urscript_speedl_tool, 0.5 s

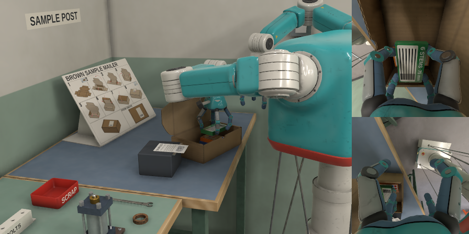R 289 401 1427, -1 100 -1, 12 0 -99, 101, tips 0 -57 123, 58 0 123, 0 57 123, -57 0 123. L 125 482 1388, 0 100 0, -100 0 -6, 77, tips 0 47 123, 41 0 123, 0 -43 123, -44 0 123. Base. Camera 554, -1 30 95, 100 4 0

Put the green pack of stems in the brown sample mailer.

speedl(in_tool([0.000, 0.000, 0.000, 0.00, 0.00, 0.00]), a=5) # right
rq_move(49) # right
set_thumb([0.000, 0.000, 0.000]) # right
set_index([0.000, 0.000, 0.000]) # right
set_middle([0.000, 0.000, 0.000]) # right
set_ring([0.000, 0.000, 0.000]) # right
speedl(in_tool([-0.001, 0.000, 0.049, 0.00, 0.00, 0.00]), a=5) # left
rq_move(130) # left
set_thumb([0.000, 0.000, 0.000]) # left
set_index([0.000, 0.000, 0.000]) # left
set_middle([0.000, 0.000, 0.000]) # left
set_ring([0.000, 0.000, 0.000]) # left
set_base([0.000, 0.000, 0.000])
